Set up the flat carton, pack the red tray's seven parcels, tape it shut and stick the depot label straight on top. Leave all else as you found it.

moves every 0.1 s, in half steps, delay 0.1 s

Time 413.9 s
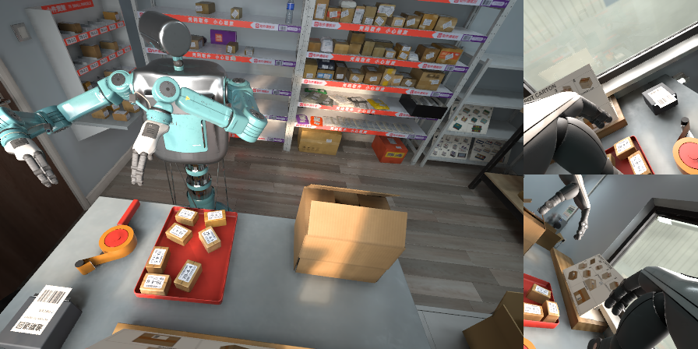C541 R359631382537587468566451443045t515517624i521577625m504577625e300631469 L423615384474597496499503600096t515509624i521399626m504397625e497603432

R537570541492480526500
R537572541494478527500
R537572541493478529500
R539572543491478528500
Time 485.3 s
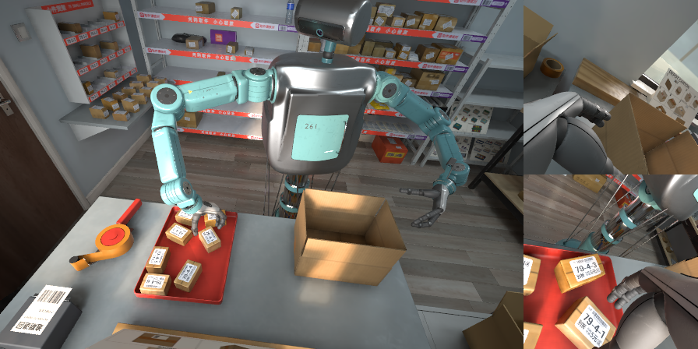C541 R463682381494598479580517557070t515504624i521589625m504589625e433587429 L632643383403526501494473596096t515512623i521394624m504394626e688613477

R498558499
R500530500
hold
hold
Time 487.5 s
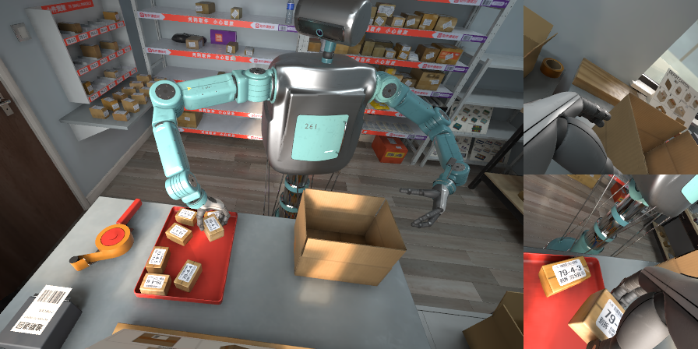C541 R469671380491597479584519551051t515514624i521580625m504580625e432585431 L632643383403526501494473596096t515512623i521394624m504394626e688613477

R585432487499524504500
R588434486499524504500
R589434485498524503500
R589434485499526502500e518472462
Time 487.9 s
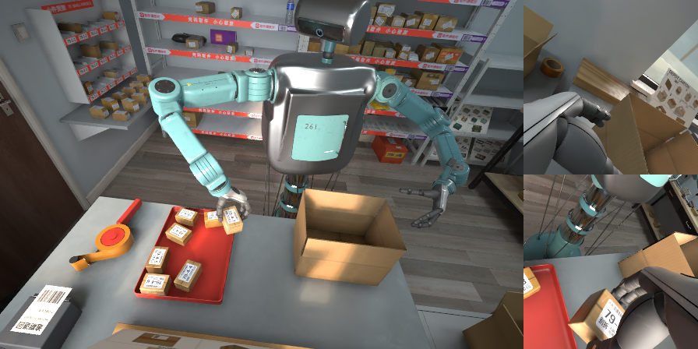C541 R489655376483596480591523534051t515514624i521580625m504580625e434581427 L632644383403526501494473596096t515512623i521394624m504394626e688613477

R588434486501526503500
R588434486499526504500
R588436486499524504500
R588440486498524503500
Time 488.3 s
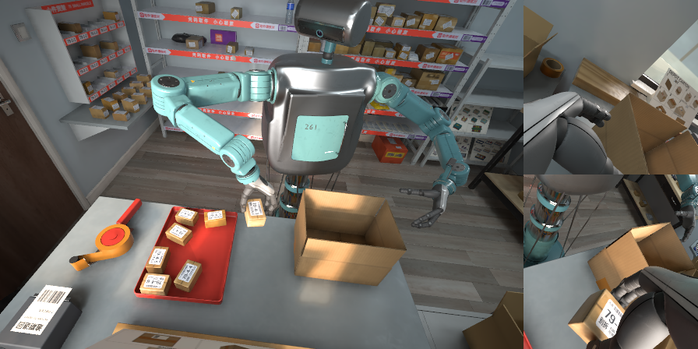C541 R505642374477596483595526519051t515514624i521580625m504580625e438576419 L632643383403526501494473596096t515512623i521394624m504394626e689613477

R593448487499522502500
R598458486499520502500e566460440
R600470487501518503500e576462440
R603480486499516502500e586468442
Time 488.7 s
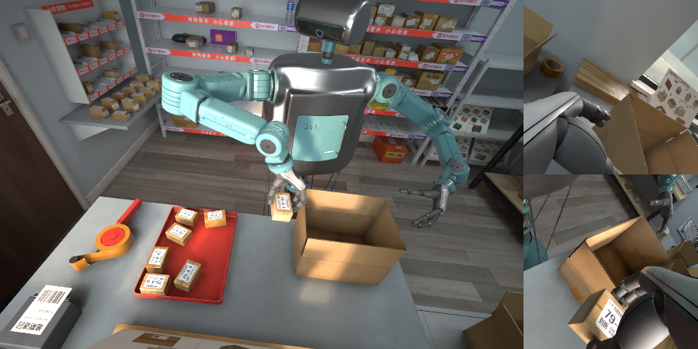C541 R528631371472595487596529502051t515514624i521580625m504580625e455566403 L632643383403526501494473596096t515512623i521394624m504394626e688613477

R604490487499514502500
R605498486499512502500
R600514487499510502500
R589530485497508501500
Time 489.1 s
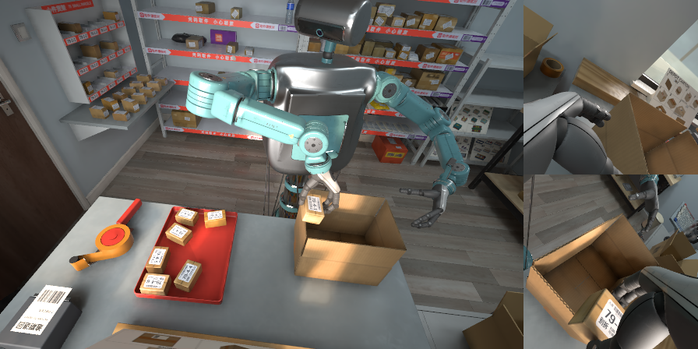C541 R550631368468594489595531493051t515514624i521580625m504580625e475563392 L632644383403526501494473596096t515512623i521394624m504394626e688613477

R576548483498506499500e578520473
R564566483498504499500e573532476
R553584482e564546480
R541594482e552552486
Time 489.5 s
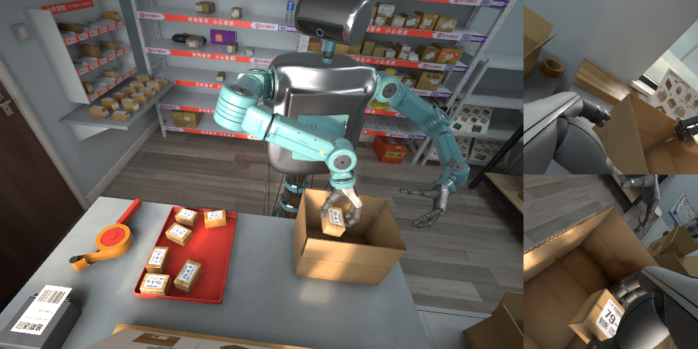C541 R565644365468594490594531489051t515514624i521580625m504580625e492570387 L632644383403526501494473596096t515512623i521394624m504394626e688613477

R529602485
R520604487
R512610493
R505610496e528566502
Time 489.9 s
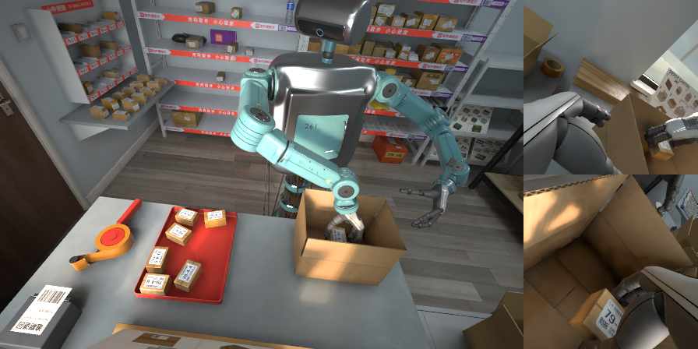C541 R571667362468594490594531489051t515514624i521580625m504580625e501584386 L632644383403526501494473596096t515512623i521394624m504394626e688613477

R499608497e526564505
R497600498e523564508
R497580501
R497556501t500512499i499491499m500495499
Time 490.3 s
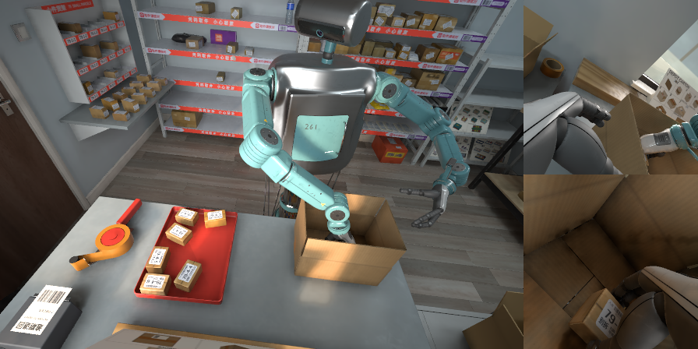C541 R571686362468594490594531489051t515514624i521580625m504580625e505594387 L632643383403526501494473596096t515512623i521394624m504394626e688613477

R500528500t500504500i500497500m500498500
Rt500499500i500501500m500501500
R498500499500500500500t500499500i500502500m500502500
Rt500499500i500502500m500502500
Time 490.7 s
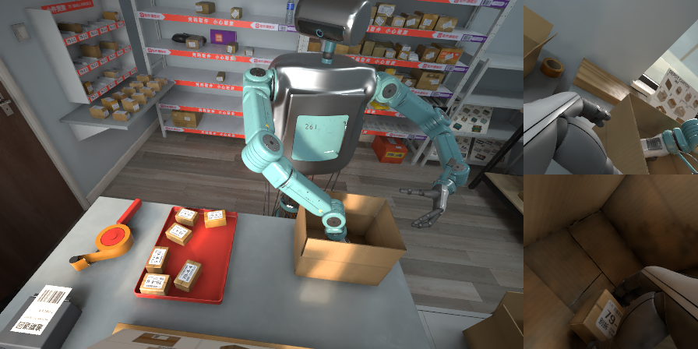C541 R571691362468594489595531489054t515512624i521581625m504581625e506599388 L632644383403526501494473596096t515512623i521394624m504394626e688613477

Rt500498500i500502500m500502500
R500500500t500495500i500505500m500505500
Rt500495500i500504500m500504500
Rt500497500i500502500
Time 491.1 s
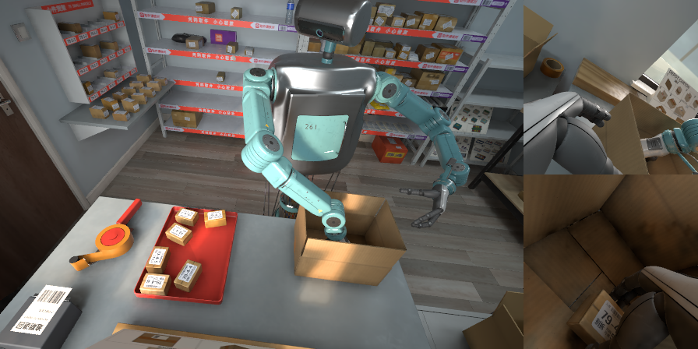C541 R571691362468594490594531489063t515508624i521586625m504586625e506599388 L632644383403526501494473596096t515512623i521394624m504394626e688613477

hold
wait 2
R500454500
R500408500e478436486
R500388500e474422488
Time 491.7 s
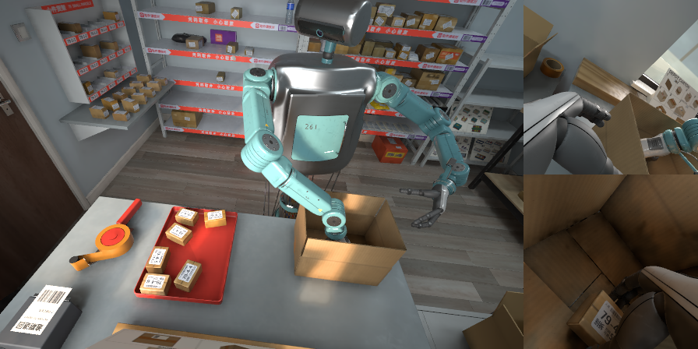C541 R571688362468594490595531490064t515507624i521586625m504586625e505597388 L632644383403526501494473596096t515512623i521394624m504394626e688613477

R499390502e476428493
R495390504e473432497
R490392508e471436500
R484394513e466436504
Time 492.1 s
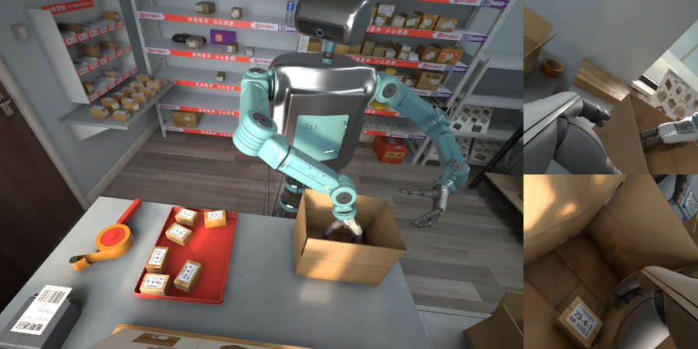C541 R570664362468594489595531489064t515507624i521586625m504586625e500581386 L632644383403526501494473596096t515512623i521394624m504394626e688613477

R479396517e463436509
R467406521e453446512
R453416520503498499500t500497500i500503500m500502500e443450517
R436442517507496500500t500492500i500508500m500508500
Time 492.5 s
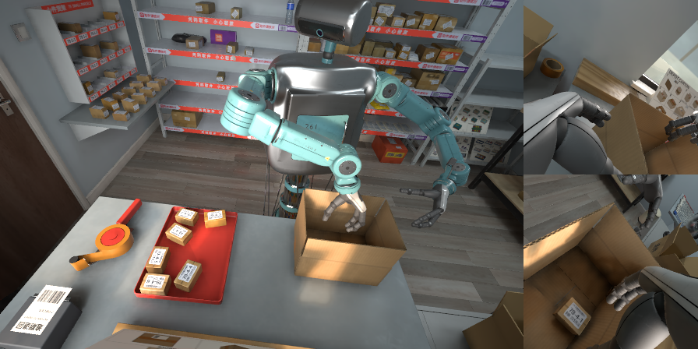C541 R566641366468594489595530489064t515507624i521586625m504586625e491568388 L632643383403526501494473596096t515512623i521394624m504394626e688613477

R422462516508496498500t500487500i500513500m500513500
R407480513511494498500t500484499i500512500m500516500
R396494513511494498500
R390504514511494498500i500506499e408520542
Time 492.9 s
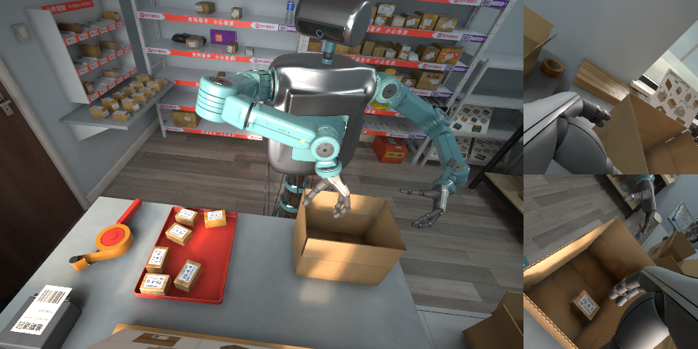C541 R547632370471595493596529495094t515492624i521601625m504602626e468566395 L632644383403526501494473596096t515512623i521394624m504394626e688613477

R392512515512492496500e413518548
R397522518512492496500
R402530524511494498500
R408542530510494499500
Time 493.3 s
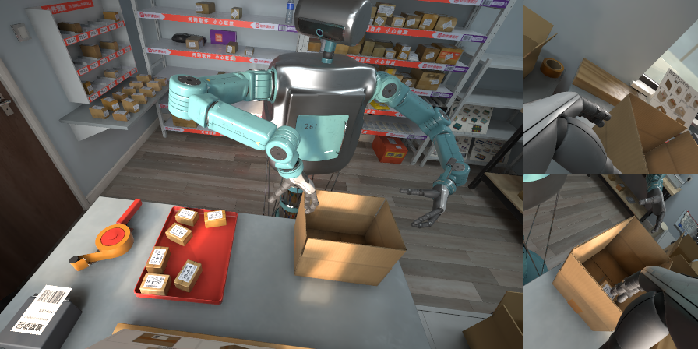C541 R524635373474597499597526503096t515489623i521605624m504605625e450571406 L632644383403526501494473596096t515512623i521394624m504394626e688613477

R413552534510494499500
R418558537510494499500
R419560540509494497500
R419562540509494497500
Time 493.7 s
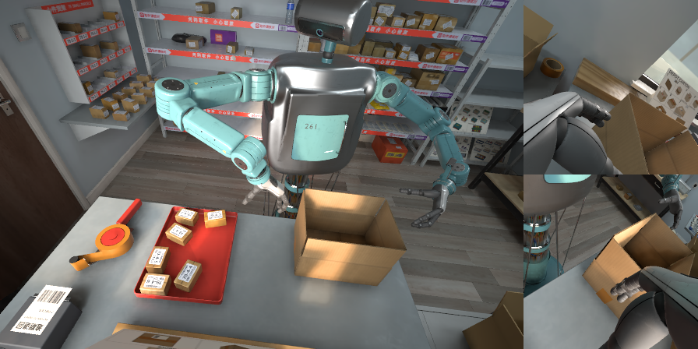C541 R506646381475597505597524509096t515489623i521605624m504605625e439579418 L632644383403526501494473596096t515512623i521394624m504394626e688613477

R419564540508494498500
R419562540508494498500
R419562540508494498500
R419562540510494499500
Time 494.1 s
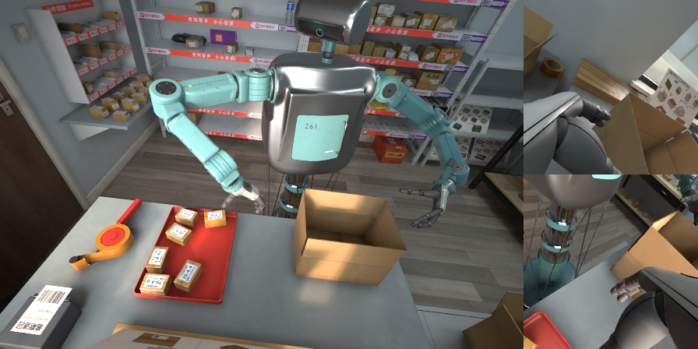C541 R488660390477597510597521515096t515489623i521605624m504605625e432583430 L632644383403526501494473596096t515512623i521394624m504394626e688613477

R419562540508494498500
R419562540508494498500
R425558537508494498500
R453536524506496499500
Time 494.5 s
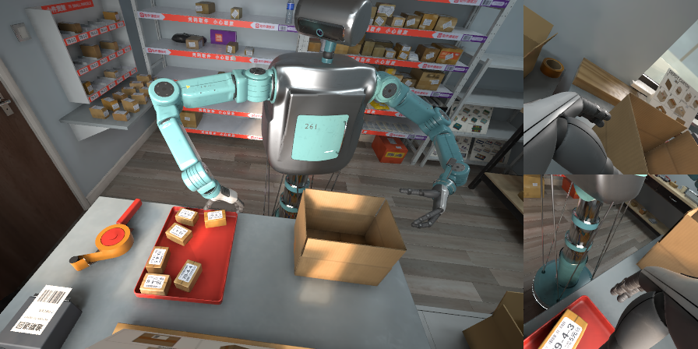C541 R473672398478597515596519519096t515489623i521605624m504605625e430586435 L632644383403526501494473596096t515512623i521394624m504394626e688613477

R483512508
hold
R501500498
R500508500
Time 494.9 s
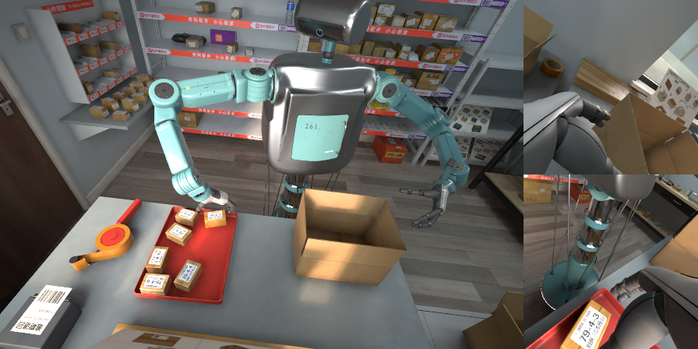C541 R467676401479596517596517522096t515489623i521605624m504605625e430586436 L632644383403526501494473596096t515512623i521394624m504394626e688613477

R498542499e509506475
R499576497e519518457
R499576497e520524458
R500558500e516522472
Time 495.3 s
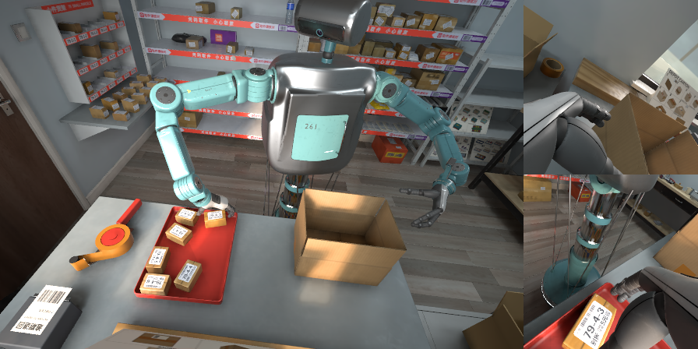C541 R466685400479596517596518522096t515489623i521605624m504605625e432588431 L632644383403526501494473596096t515512623i521394624m504394626e688613477

R500530500e509508482
Re503502495
hold
Rt500506501i500497501m500497500
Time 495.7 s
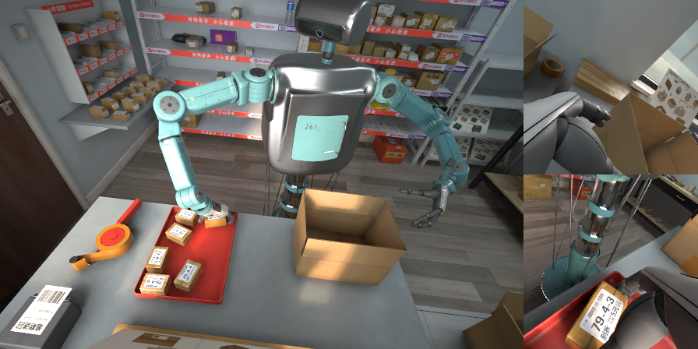C541 R467693400479596517596517522096t515489623i521605624m504605625e434591427 L632643383403526501494473596096t515512623i521394624m504394626e688613477

Rt500511501i500492501m500492500
Rt500514501i500488501m500488500
R500500500t500510500i500488500m500488500
Rt500501500i500501500m501500500
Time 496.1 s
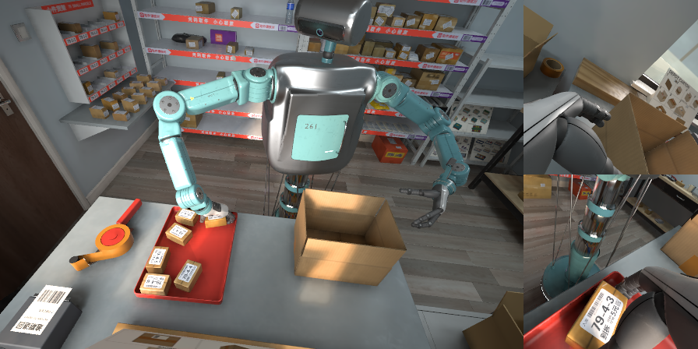C541 R466693400479596517596518522084t515498624i521597625m504597625e434591427 L632644383403526501494473596096t515512623i521394624m504394626e688613477

Rt500508501i500499501m500500501
Rt500515502i500494502m500498500
Rt500516502i499491502m500495500
Rt500515501i499489501m500492500
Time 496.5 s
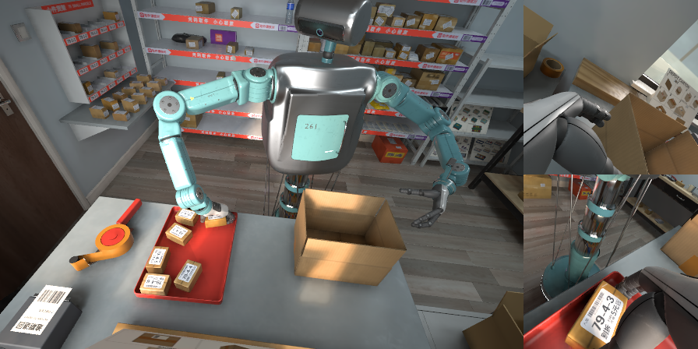C541 R466693400479596517596518522083t515500625i521597626m504598626e434591427 L632644383403526501494473596096t515512623i521394624m504394626e688613477

Ri499488501
Ri500489501
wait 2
R500456500
R504412498
R519400493499502502500
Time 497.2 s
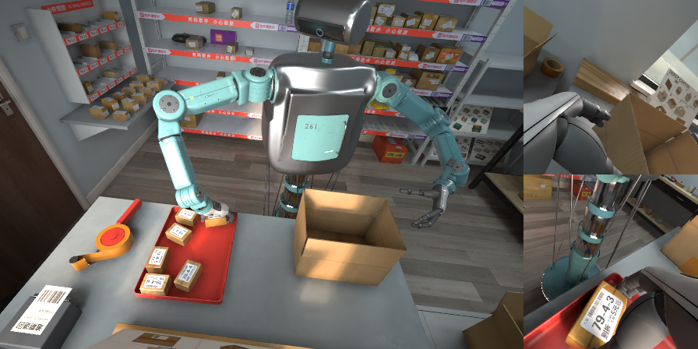C541 R467689400479596517596517522081t515501625i521597626m504598626e433590429 L632644383403526501494473596096t515512623i521394624m504394626e688613477

R537410488501504503500
R557420480501508503500
R571428473501510503500
R579432471502512504500
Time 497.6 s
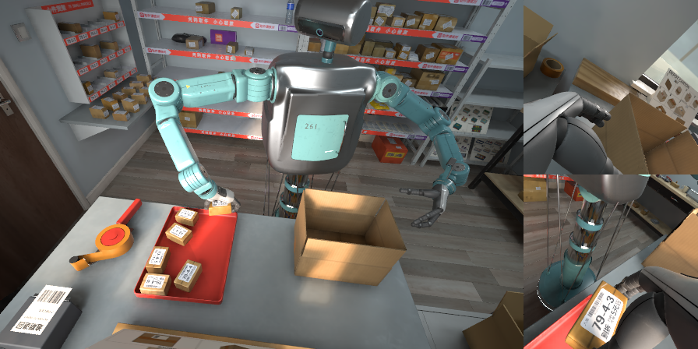C541 R474670398478596516596519519081t515501625i521597626m504598626e430585435 L632644383403526501494473596096t515512623i521394624m504394626e688613477

R582434470501512506500e519480453
R582434470499512504500
R582434470499512504500
R582434470501512503500
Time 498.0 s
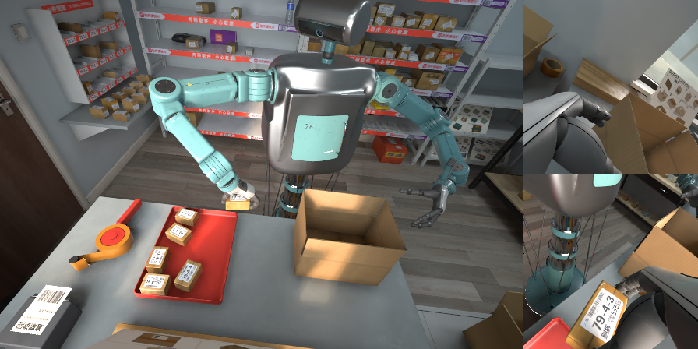C541 R493653391475595519597523509081t515501625i521597626m504598626e436580423 L632644383403526501494473596096t515512623i521394624m504394626e688613477

R582434470501512503500
R584436471499510504500
R584440471499510504500e553462442
R587448474501510503500
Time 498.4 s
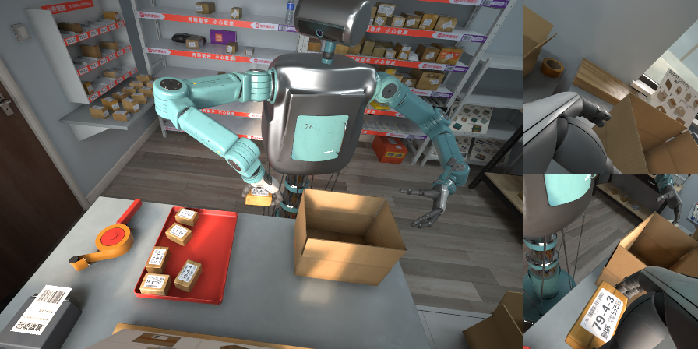C541 R509641386474594521596526502081t515501625i521597626m504598626e442576414 L632643383403526501494473596096t515512623i521394624m504394626e688613477

R591458479501510503500
R594470481499510502500
R599478481499508502500e577476448
R604488485499506502500e585476451
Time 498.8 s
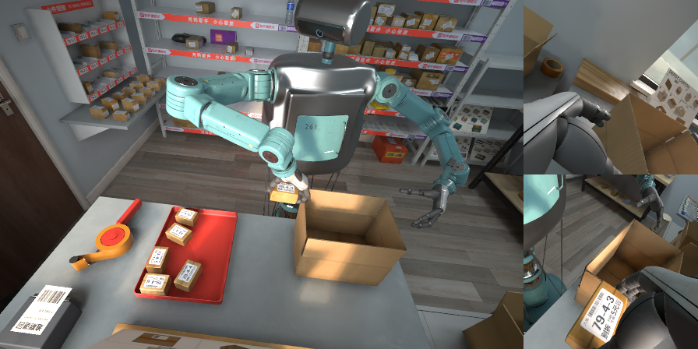C541 R531631380473593523596529494081t515501625i521597626m504598626e460568399 L632644383403526501494473596096t515512623i521394624m504394626e688613477

R605498486499506502500
R598514490499504502500
R589528492500504500500
R575546495500504500500
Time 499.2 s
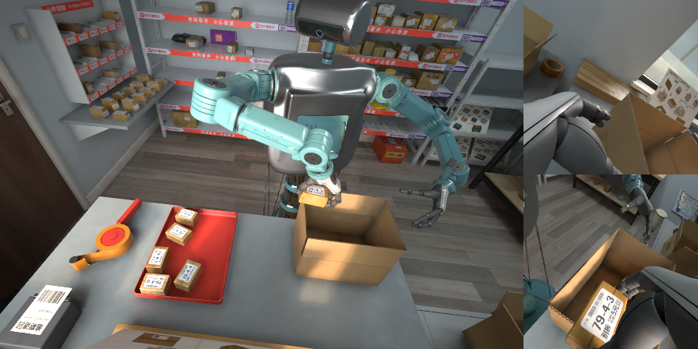C541 R552632378472593524595531491081t515501625i521597626m504598626e479567390 L632644383403526501494473596096t515512623i521394624m504394626e688613477

R563564496t501515501e565530478
R547584498e550536485
R538596501
R528604502498500499500
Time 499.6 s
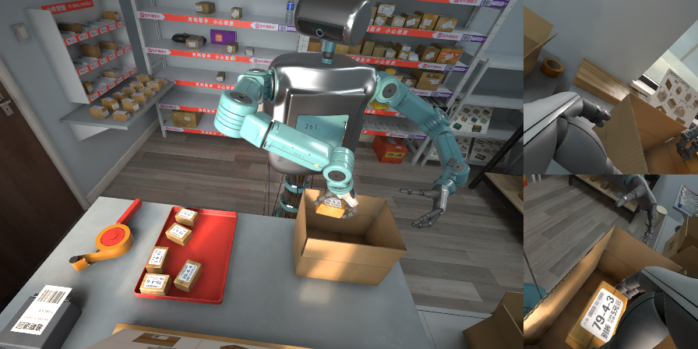C541 R565647377472593525594532490081t515501625i521597626m504598626e492576387 L632644383403526501494473596096t515512623i521394624m504394626e688613477

R519606500
R512606501e529560500
R504608501e527560503
R503604499
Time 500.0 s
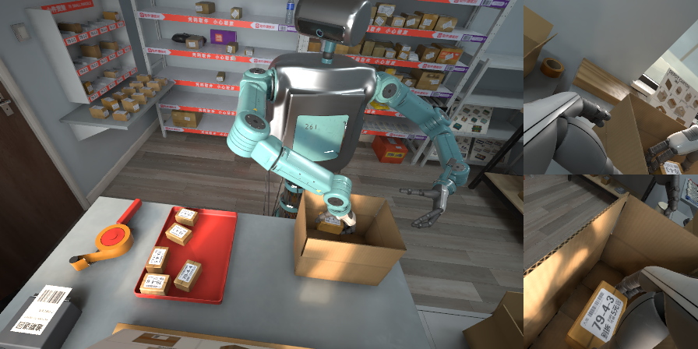C541 R569667377472593525594531490081t515501625i521597626m504598626e497586386 L632643383403526501494473596096t515512623i521394624m504394626e688613477

R500598500
R498576499
R500554500t501511501i500492501m500495500
R500526500t500504500i500497500m500498500
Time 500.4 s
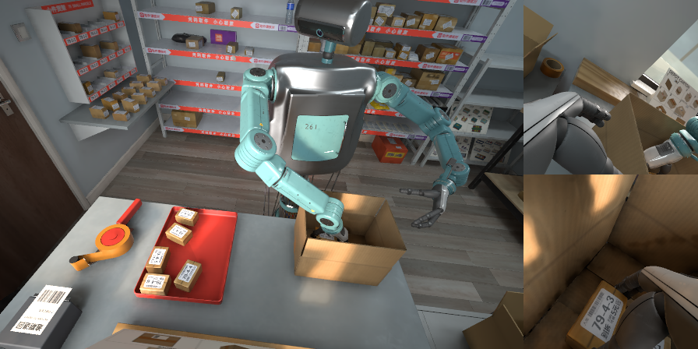C541 R569687377472593525594531490081t515501625i521597626m504598626e502599388 L632644383403526501494473596096t515512623i521394624m504394626e688613477

R499508502t500499500i500501500m500501500
R500500500t500499500i500501500m500501500
Rt500498500i500502500m500502500
Rt500498500i500502500m500502500
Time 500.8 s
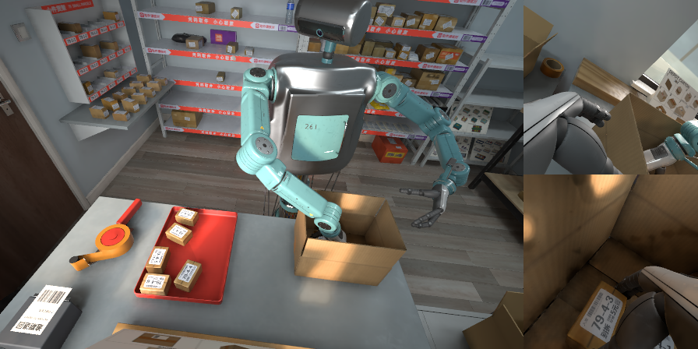C541 R569690377472593524594531489085t516499625i521598625m504599626e503602389 L632644383403526501494473596096t515512623i521394624m504394626e688613477

Rt500497500i500503500m500503500
Ri500500501
Rt500497500i500499500m500501500
Ri500499500m500499500
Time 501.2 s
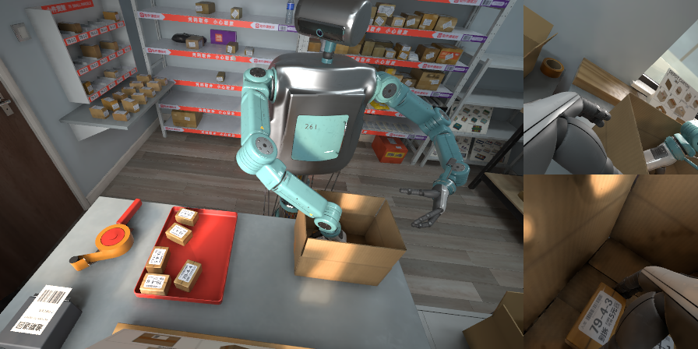C541 R569690377472593524594531489091t515495625i521601626m504602626e503602389 L632644383403526501494473596096t515512623i521394624m504394626e688613477

Rt500498500
Ri500502500
Rt500499500
hold
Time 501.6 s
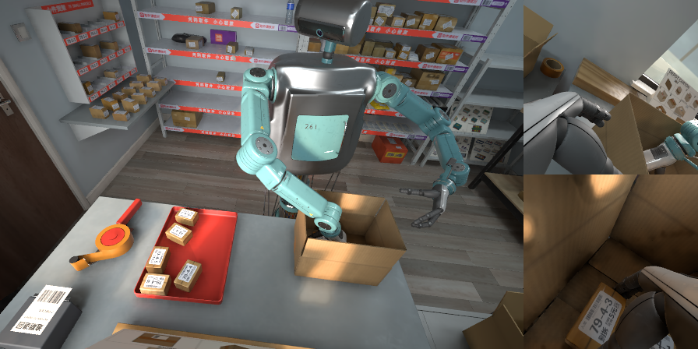C541 R569690377472593524594531489093t515493624i521601626m504601626e503602389 L632644383403526501494473596096t515512623i521394624m504394626e688613477

hold
hold
R500454500e489462491
R500408500e479432484
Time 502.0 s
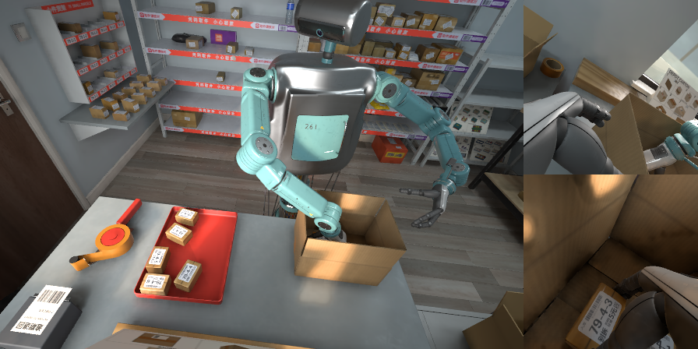C541 R569690377472593524594531489094t515492624i521602626m504601626e503602389 L632644383403526501494473596096t515512623i521394624m504394626e688613477

R498390499e476424486
R497392501e477430492
R497390498
R494390498
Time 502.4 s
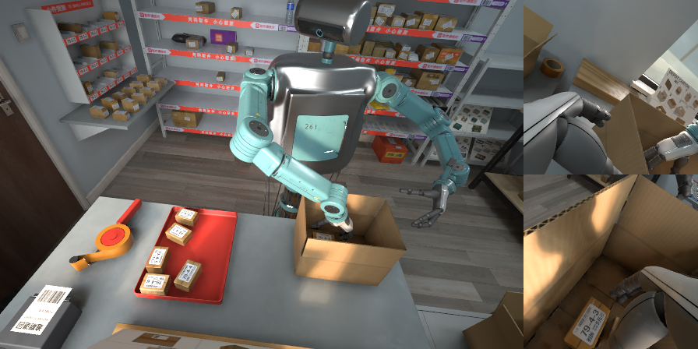C541 R569666377472593524595531489094t515492624i521602626m504601626e496583386 L632643383403526501494473596096t515512623i521394624m504394626e688613477

R487392494
R481396492e471438507
R470406495499500502500
R458420498497500501500t500502500m500498500
